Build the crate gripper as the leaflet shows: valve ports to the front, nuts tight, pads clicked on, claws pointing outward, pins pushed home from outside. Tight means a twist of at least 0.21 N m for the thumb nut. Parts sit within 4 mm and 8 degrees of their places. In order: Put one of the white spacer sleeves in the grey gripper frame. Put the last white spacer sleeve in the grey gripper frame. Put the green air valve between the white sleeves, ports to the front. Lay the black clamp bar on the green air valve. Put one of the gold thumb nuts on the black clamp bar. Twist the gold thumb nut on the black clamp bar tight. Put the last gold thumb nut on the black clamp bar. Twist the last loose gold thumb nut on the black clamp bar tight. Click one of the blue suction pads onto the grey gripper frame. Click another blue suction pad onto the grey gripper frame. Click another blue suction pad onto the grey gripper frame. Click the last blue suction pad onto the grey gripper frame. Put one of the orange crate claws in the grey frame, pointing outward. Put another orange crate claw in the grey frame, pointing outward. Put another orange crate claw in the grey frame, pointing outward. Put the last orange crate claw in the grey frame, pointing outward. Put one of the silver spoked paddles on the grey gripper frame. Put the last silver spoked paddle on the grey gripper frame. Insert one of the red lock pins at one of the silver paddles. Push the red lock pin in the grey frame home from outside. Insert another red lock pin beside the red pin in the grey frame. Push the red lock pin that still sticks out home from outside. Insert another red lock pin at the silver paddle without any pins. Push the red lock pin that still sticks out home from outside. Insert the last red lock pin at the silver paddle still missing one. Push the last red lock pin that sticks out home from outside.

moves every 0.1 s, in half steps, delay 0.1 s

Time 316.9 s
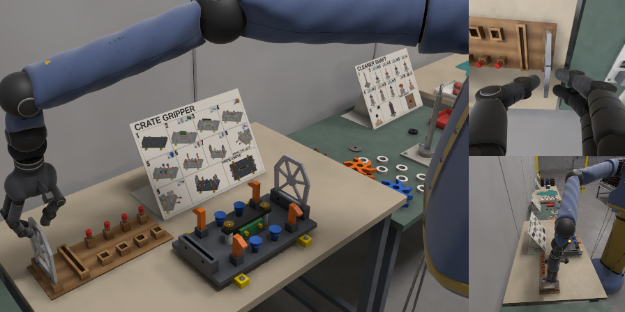C530 R385684484485598514426498433021t500477676i515521678m485521678e494566512

Rt500504500i500497500m500495500
Rt500505500i500496500
Ri500496500m500494500
Rt500505500i500496500m500494500
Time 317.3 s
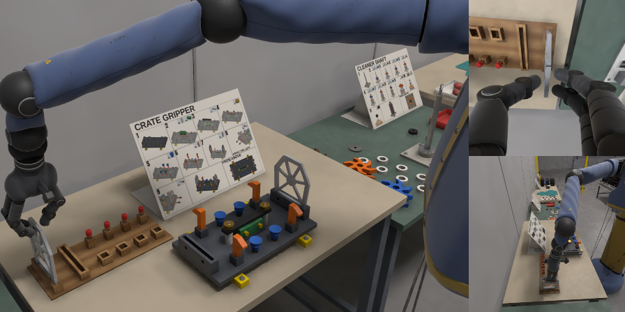C530 R385684484485598514426498433016t500480676i515520678m485518678e494566512

Rt500505500i500496500m500494500
Ri500496500m500494499
Rt500505500i500496500m500494499
Rt500499500i500496500m500499499
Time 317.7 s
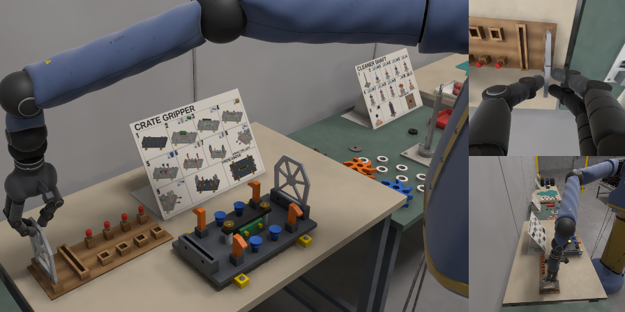C530 R385684484485598514426498433006t500485677i515515678m485513679e494566512

Ri500496500
Rt500505498i500498499m500495498
Rt500517493i500492496m500488495
Rt500525488i500486493m500482493
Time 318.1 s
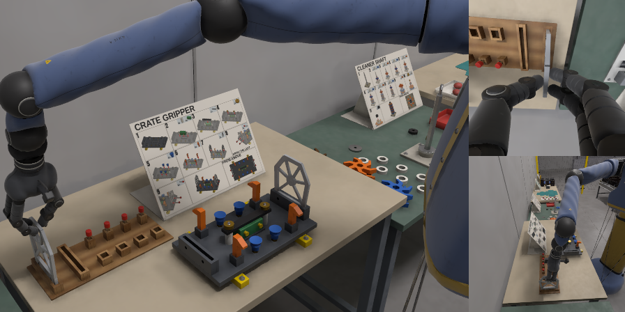C530 R385684484485598514426498433005t500484677i515512678m485512678e494566512

R502494498t500526487i500482492m500480491
R504486497t500525487i500482492m500479491
R504478497
R502470498
